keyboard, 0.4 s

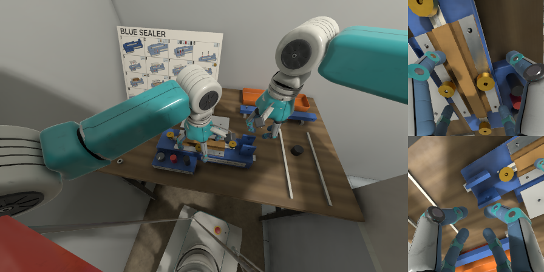R 169 312 245, 3 100 1, -9 0 100, 34, tips 0 -24 123, 24 0 123, 0 23 123, -23 0 123. L -14 375 236, -2 100 7, 28 7 -96, 105, tips 0 59 124, 59 0 123, 0 -59 123, -59 0 123. Base. Head 20 55. Camera 456, 0 82 57, 100 0 0

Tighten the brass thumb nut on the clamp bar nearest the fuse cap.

R> x1 L> d1 r1 w6 i1 e6
